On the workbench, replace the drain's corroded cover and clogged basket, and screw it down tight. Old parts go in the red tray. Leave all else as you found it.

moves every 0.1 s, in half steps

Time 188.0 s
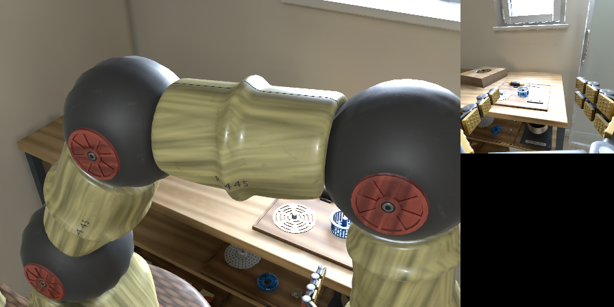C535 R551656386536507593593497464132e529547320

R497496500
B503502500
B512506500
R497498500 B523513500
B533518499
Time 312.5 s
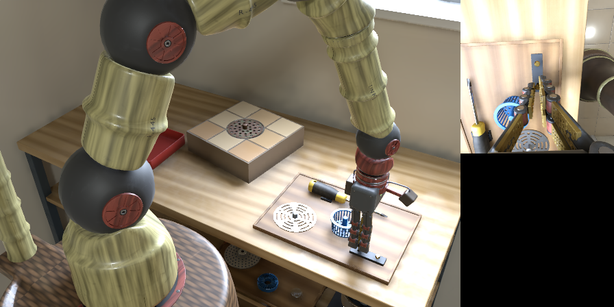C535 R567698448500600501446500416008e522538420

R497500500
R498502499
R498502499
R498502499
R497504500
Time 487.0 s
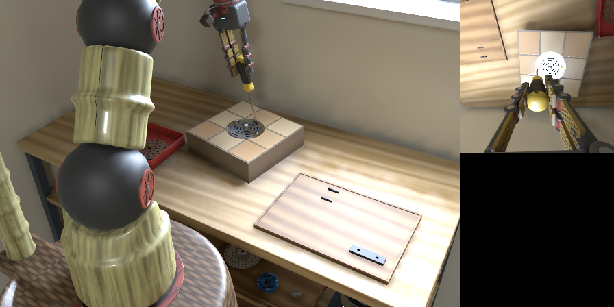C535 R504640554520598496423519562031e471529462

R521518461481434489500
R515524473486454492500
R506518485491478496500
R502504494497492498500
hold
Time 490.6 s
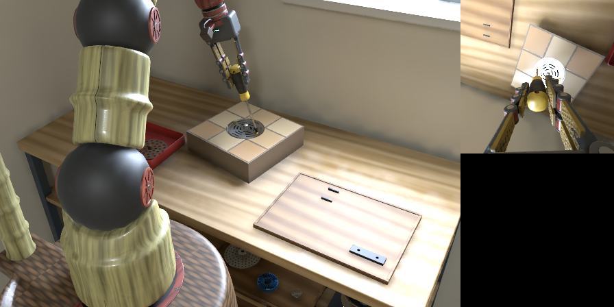C535 R500648555528596494409529528031e467532465

R494498498
R494498498
hold
R500498497
R504496495
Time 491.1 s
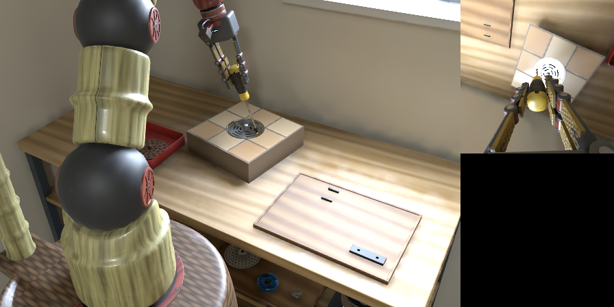C535 R500648555529596494409530528031e467533466

hold
hold
hold
R499498494500496503500
R500498490502484504500
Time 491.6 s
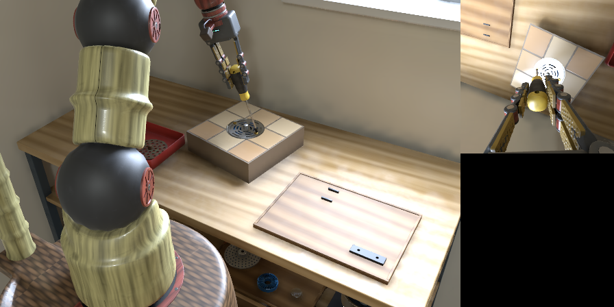C535 R500648554528596495408529526031e467532465

R500498483502470504500
R501498478500460503500
R501500478500458503500
R503500480498460503500
R504500481498460503500
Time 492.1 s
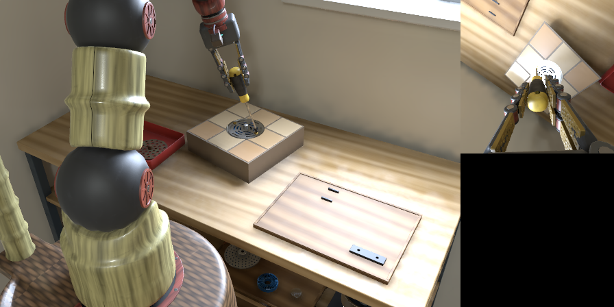C535 R500648550527596506404528494031e467526458

R505500479496460502500
R505500479497460500500
R508500479497460500500
R510500480497460500500
R515500483496462502500
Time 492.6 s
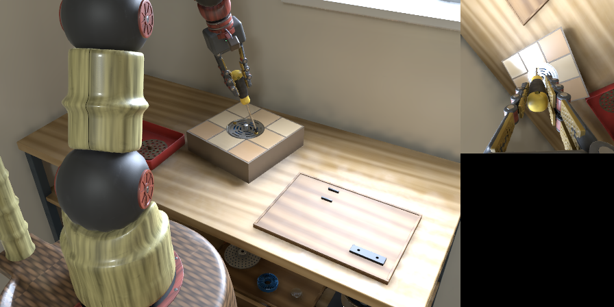C535 R502648546523596515413527460031e469520452

R518498486495462504500
R521498488494460505500
R522500491494460505500
R522500494494460505500
R522498497492460504500
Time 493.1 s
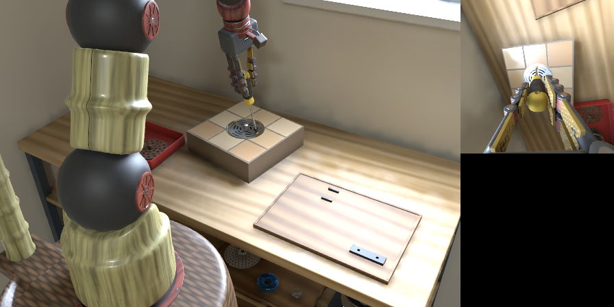C535 R506648545512598518428521433031e474519449

R521500498492460504500
R519500501493460502500
R518502503492460501500
R516502505492462501500
R510502503494476501500
